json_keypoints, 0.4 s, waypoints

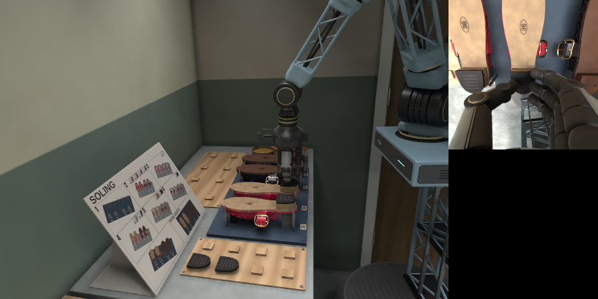R 511 79 130, -1 -2 -100, -18 -98 2, 22, tips 0 -23 175, 30 22 177, 0 22 177, -30 22 177. Camera 593 1146 604, 12 -94 -33, -99 -10 -6
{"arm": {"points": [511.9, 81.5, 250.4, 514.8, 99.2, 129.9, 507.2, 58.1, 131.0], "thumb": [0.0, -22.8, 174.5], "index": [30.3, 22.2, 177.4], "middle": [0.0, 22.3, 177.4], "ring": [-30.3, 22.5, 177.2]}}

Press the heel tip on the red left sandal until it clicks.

{"arm": {"points": [515.1, 77.6, 248.5, 517.0, 90.0, 128.4, 513.3, 64.8, 128.5], "thumb": [0.0, -20.2, 175.2], "index": [30.3, 19.3, 178.6], "middle": [0.0, 19.4, 178.6], "ring": [-30.3, 19.8, 178.4]}}
